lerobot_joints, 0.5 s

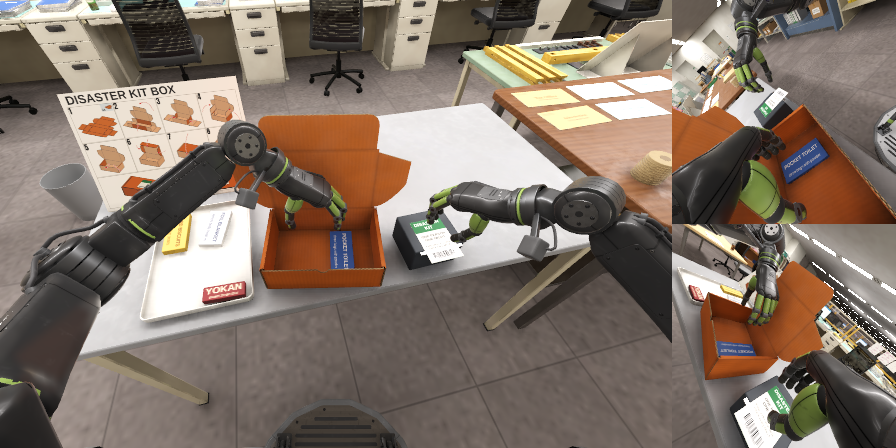R joints 21 58 -18 119 76 -58 -13, 454 -219 929, 18 19 -97, 66 70 26, 40, tips 16 19 124, 21 74 125, 4 74 125, -12 74 122, -28 77 109. L joints 59 28 -54 91 84 -78 -38, 481 43 907, 2 0 -100, -2 100 0, 79, tips 15 0 124, 21 -93 125, 4 -94 125, -13 -94 122, -27 -95 107. Torso joints 400. Base. Head 0 50. Camera 100 -3 1364, 64 0 -77, 0 -100 0
{"right_j1.pos": 21.3, "right_j2.pos": 58.0, "right_j3.pos": -17.8, "right_j4.pos": 118.8, "right_j5.pos": 76.3, "right_j6.pos": -58.1, "right_j7.pos": -12.6, "right_grip.pos": 42, "right_thumb_x.pos": 15.5, "right_thumb_y.pos": 19.4, "right_thumb_z.pos": 124.3, "right_index_x.pos": 21.2, "right_index_y.pos": 74.4, "right_index_z.pos": 125.3, "right_middle_x.pos": 4.4, "right_middle_y.pos": 74.1, "right_middle_z.pos": 125.4, "right_ring_x.pos": -12.3, "right_ring_y.pos": 74.3, "right_ring_z.pos": 121.8, "right_little_x.pos": -27.5, "right_little_y.pos": 76.9, "right_little_z.pos": 109.4, "left_j1.pos": 59.0, "left_j2.pos": 28.1, "left_j3.pos": -54.2, "left_j4.pos": 91.3, "left_j5.pos": 83.7, "left_j6.pos": -77.8, "left_j7.pos": -38.1, "left_grip.pos": 82, "left_thumb_x.pos": 15.0, "left_thumb_y.pos": -0.1, "left_thumb_z.pos": 123.9, "left_index_x.pos": 21.0, "left_index_y.pos": -93.4, "left_index_z.pos": 124.8, "left_middle_x.pos": 3.7, "left_middle_y.pos": -94.0, "left_middle_z.pos": 124.9, "left_ring_x.pos": -12.7, "left_ring_y.pos": -93.6, "left_ring_z.pos": 121.9, "left_little_x.pos": -27.3, "left_little_y.pos": -94.7, "left_little_z.pos": 107.1, "t1.pos": 399.7, "forward.pos": 0.0, "left.pos": 0.0, "turn_left.pos": 0.0, "pan.pos": 0.0, "tilt.pos": 50.1}

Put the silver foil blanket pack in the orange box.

{"right_j1.pos": 21.3, "right_j2.pos": 58.0, "right_j3.pos": -17.7, "right_j4.pos": 118.7, "right_j5.pos": 76.3, "right_j6.pos": -58.1, "right_j7.pos": -12.6, "right_grip.pos": 41, "right_thumb_x.pos": 16.1, "right_thumb_y.pos": 19.0, "right_thumb_z.pos": 124.0, "right_index_x.pos": 22.1, "right_index_y.pos": 74.4, "right_index_z.pos": 125.1, "right_middle_x.pos": 4.4, "right_middle_y.pos": 73.5, "right_middle_z.pos": 125.5, "right_ring_x.pos": -12.2, "right_ring_y.pos": 73.7, "right_ring_z.pos": 121.3, "right_little_x.pos": -27.5, "right_little_y.pos": 77.0, "right_little_z.pos": 109.4, "left_j1.pos": 53.0, "left_j2.pos": 45.6, "left_j3.pos": -45.9, "left_j4.pos": 94.0, "left_j5.pos": 93.1, "left_j6.pos": -80.3, "left_j7.pos": -53.8, "left_grip.pos": 82, "left_thumb_x.pos": 14.7, "left_thumb_y.pos": -0.3, "left_thumb_z.pos": 123.9, "left_index_x.pos": 21.1, "left_index_y.pos": -93.2, "left_index_z.pos": 124.8, "left_middle_x.pos": 3.7, "left_middle_y.pos": -93.7, "left_middle_z.pos": 124.9, "left_ring_x.pos": -12.7, "left_ring_y.pos": -93.6, "left_ring_z.pos": 121.9, "left_little_x.pos": -27.3, "left_little_y.pos": -95.0, "left_little_z.pos": 107.1, "t1.pos": 399.6, "forward.pos": -0.1, "left.pos": 0.1, "turn_left.pos": 0.0, "pan.pos": 0.1, "tilt.pos": 50.0}
